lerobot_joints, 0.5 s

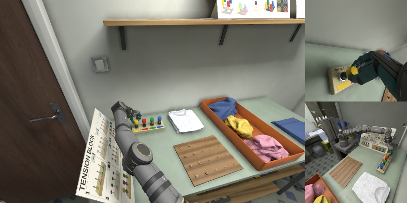R joints -33 74 -60 36 19 68 68, 676 72 893, 4 -6 -100, 56 -83 7, 21, tips 12 22 104, 20 55 106, 6 56 105. Torso joints 491. Base. Camera 26 136 1482, 80 -22 -56, -27 -96 0
{"j1.pos": -33.5, "j2.pos": 73.6, "j3.pos": -59.8, "j4.pos": 35.6, "j5.pos": 18.8, "j6.pos": 67.8, "j7.pos": 67.7, "grip.pos": 26, "thumb_x.pos": 12.3, "thumb_y.pos": 22.2, "thumb_z.pos": 104.3, "index_x.pos": 20.2, "index_y.pos": 54.8, "index_z.pos": 105.6, "middle_x.pos": 5.7, "middle_y.pos": 55.9, "middle_z.pos": 105.0, "t1.pos": 491.1, "forward.pos": 0.0, "left.pos": 0.0, "turn_left.pos": 0.0}

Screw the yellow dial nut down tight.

{"j1.pos": -39.9, "j2.pos": 62.3, "j3.pos": -53.8, "j4.pos": 59.1, "j5.pos": 19.1, "j6.pos": 44.5, "j7.pos": 44.4, "grip.pos": 30, "thumb_x.pos": 12.7, "thumb_y.pos": 19.8, "thumb_z.pos": 104.5, "index_x.pos": 20.6, "index_y.pos": 57.3, "index_z.pos": 105.8, "middle_x.pos": 5.8, "middle_y.pos": 58.2, "middle_z.pos": 105.3, "t1.pos": 491.1, "forward.pos": 0.0, "left.pos": 0.1, "turn_left.pos": 0.0}
